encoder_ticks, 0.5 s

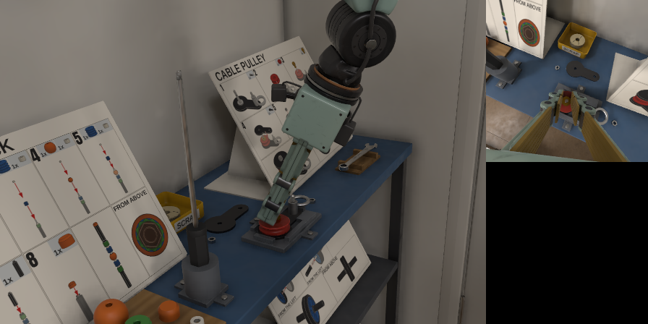R joints 24 40 127 115 18 27, 721 -205 61, 42 12 -90, 27 -96 1, 21. Torso joints 47. Camera 272 506 495, 54 -75 -38, -83 -56 -7
2321,2504,3493,3353,2249,2356,21,47

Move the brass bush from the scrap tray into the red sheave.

2321,2506,3493,3359,2250,2351,36,47
